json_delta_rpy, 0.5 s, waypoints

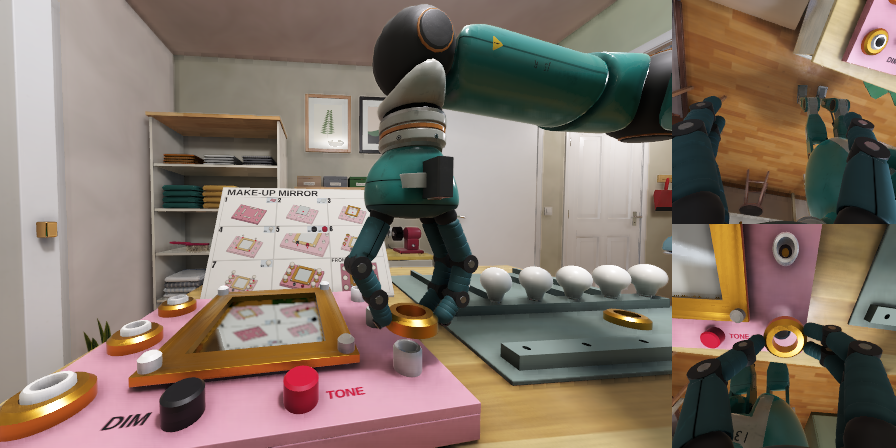R 363 -170 89, 0 0 -100, -7 -100 0, 41, tips 0 -29 145, 12 28 146, -12 29 146. L 320 301 218, 0 0 -100, 0 -100 0, 126, tips 0 75 145, 12 -74 147, -12 -74 147. Base. Head -20 2. Camera 186 -31 175, 94 -34 -3, -34 -94 0

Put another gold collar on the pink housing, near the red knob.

{"right": {"position": {"x": -2.4, "y": 6.0, "z": -13.6}, "rotation": {"roll": 0.2, "pitch": 0.0, "yaw": 0.0}, "grip": 0.21, "thumb": {"thumb_x": 0.0, "thumb_y": 9.8, "thumb_z": -2.7}, "index": {"index_x": 0.0, "index_y": -6.6, "index_z": -1.6}, "middle": {"middle_x": 0.0, "middle_y": -8.2, "middle_z": -1.7}}, "left": {"position": {"x": -0.1, "y": -0.2, "z": 0.1}}, "base": {"forward": -0.1, "left": -0.1, "turn_left": 0.0}}
